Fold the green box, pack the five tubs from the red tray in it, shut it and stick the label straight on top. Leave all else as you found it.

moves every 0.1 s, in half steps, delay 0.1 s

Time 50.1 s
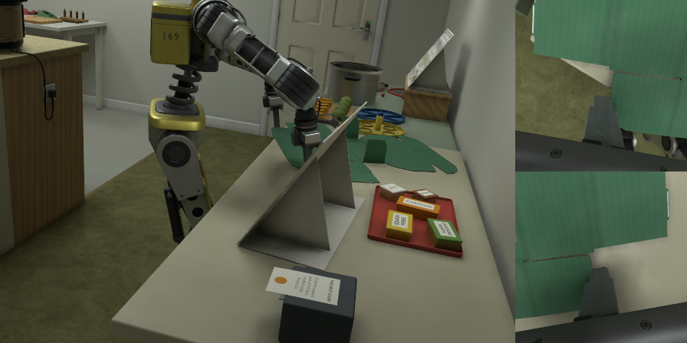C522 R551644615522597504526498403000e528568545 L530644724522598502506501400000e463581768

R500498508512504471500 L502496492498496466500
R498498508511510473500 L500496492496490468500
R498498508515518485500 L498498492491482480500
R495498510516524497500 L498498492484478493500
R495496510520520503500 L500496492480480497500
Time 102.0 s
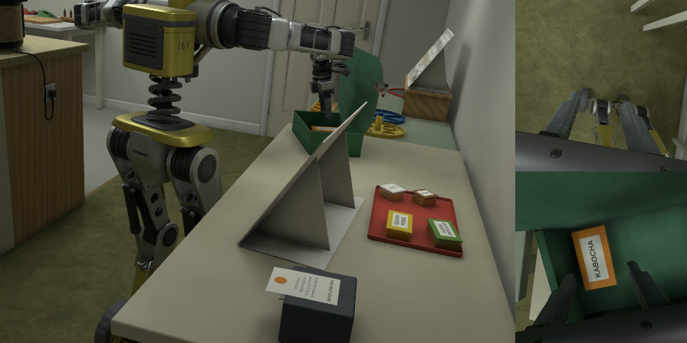C522 R571619703524597505516501401065e563551633 L439607715518598501583486447050e357557706

R507480374
R511502364498502502500
R511510362498508502504e525490371
R511514360500526504500
R511512362504544508500
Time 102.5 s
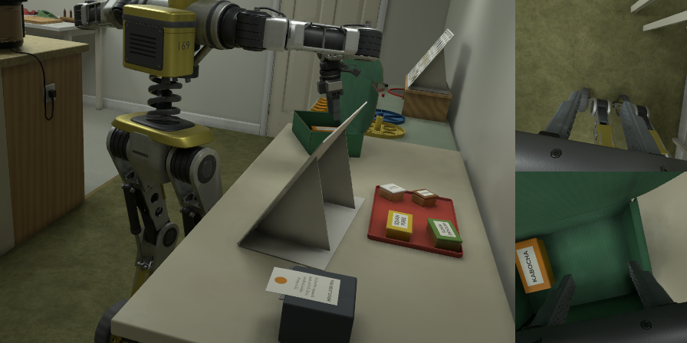C522 R574615669524597504511501401069e575546601 L439607715518598501583486447050e357557706

R513512363503554510500
R517510363501558510505
R525508365500558508500
R533506368500558506503
R541504370500558506500
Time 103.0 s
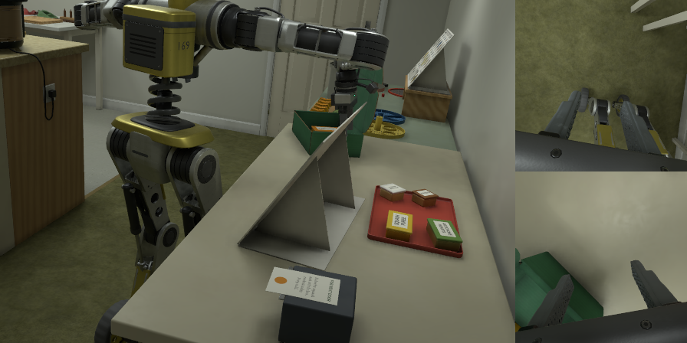C522 R581618628515599495454503411077e568545560 L439607715518598501583486447050e357557706

R547502372500558506500
R551500374498558504500
R553500375496558504500
R551500374496558504500e456498452 Le500498500
R549500374494558502503e462502460
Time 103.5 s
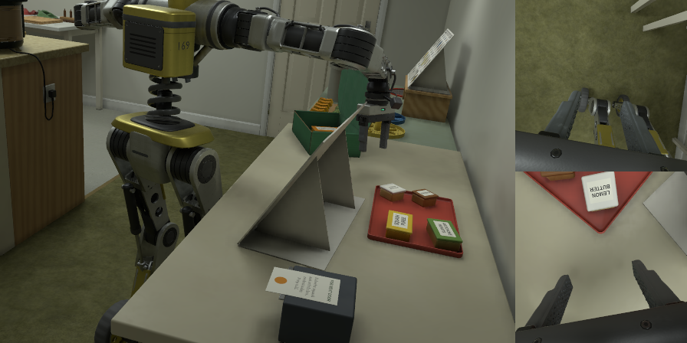C522 R595618593505599488414499449077e554543541 L439607715518598501583486447050e357557706

R543504372494558500500
R533508370492556500500
R513514366490556497500
R495518366490556497500e464500470
R483522367490554497500
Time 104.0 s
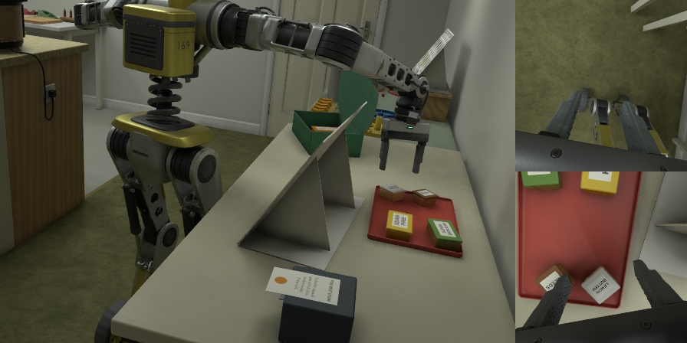C522 R602621556497598480400497503080e545542533 L439607715518598501583486447050e357557707

R477526371492548496500
R473528370494532498500
R474524380496514500500e467502480
R486514427498504500500e477508487
R495504478
